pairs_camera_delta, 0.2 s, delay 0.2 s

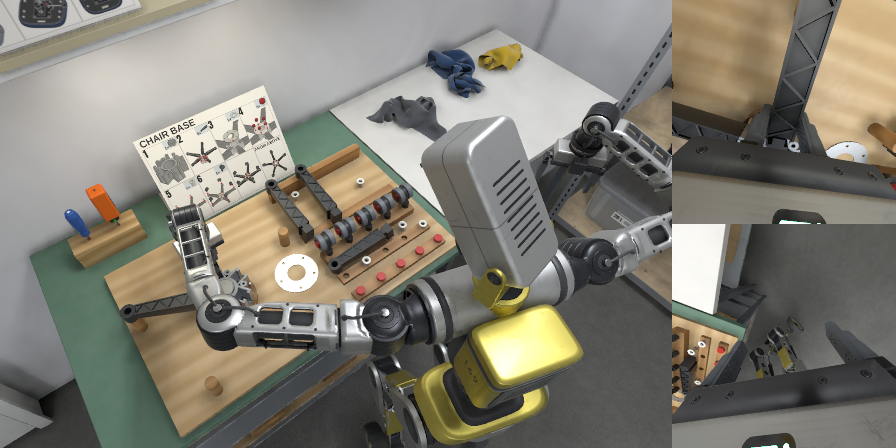R 582 -107 1137, 0 58 81, 96 23 -17, 110. L -346 97 1179, -5 51 86, 80 -49 34, 36. Base. Camera 1124, -1 -58 -81

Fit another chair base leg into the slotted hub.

R: position x=+0 y=+0 z=+0 | L: position x=+0 y=+12 z=+17 rotation rx=+0.1 ry=-0.1 rz=+0.1 grip=-35 | base forward=+0 left=+0 turn_left=+0.0
